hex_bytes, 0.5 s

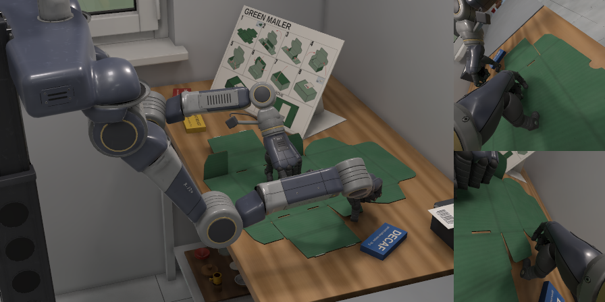R 311 956 1385, 14 98 17, 32 -21 92, 28, tips 15 16 107, 16 76 107, 6 43 74, -10 40 66, -21 39 59. L 124 960 1481, 1 100 1, -42 0 91, 40, tips 15 -8 115, 15 -83 116, 6 -44 74, -10 -40 66, -21 -39 60. Base. Camera 1769, 0 50 87, 100 0 0

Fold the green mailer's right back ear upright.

8828F2665800800800B9E80F8177FA8008008008008008008008008008008008008008008008008008009997FF7F17F87FE7F4801800800800800800800800800800800800800
